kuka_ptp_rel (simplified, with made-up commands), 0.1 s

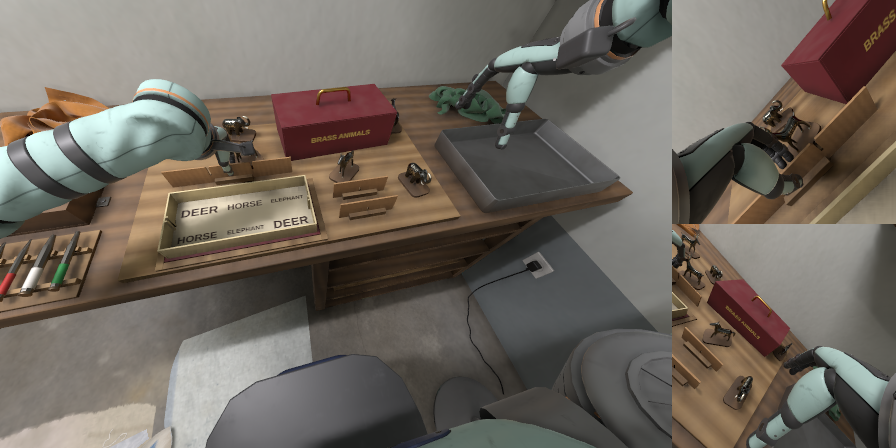R joints 79 110 -34 127 123 -91 75, 446 -317 217, 0 0 -100, 100 0 0, 81, tips 13 -10 103, 18 89 104, 3 90 105. L joints 86 49 -58 105 78 -103 104, 601 91 55, 7 0 -100, -100 0 -7, 18, tips 13 -24 105, 18 -55 106, 4 -55 105. Torso joints 152. Base. Camera 200 -21 399, 52 -18 -84, -24 -97 6

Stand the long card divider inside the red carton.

L: GRIP(12.4)
L: SET_thumb({thumb_x 0.0, thumb_y -5.6, thumb_z -0.1})
L: SET_index({index_x 0.0, index_y 6.2, index_z -0.1})
L: SET_middle({middle_x 0.0, middle_y 4.7, middle_z 0.0})
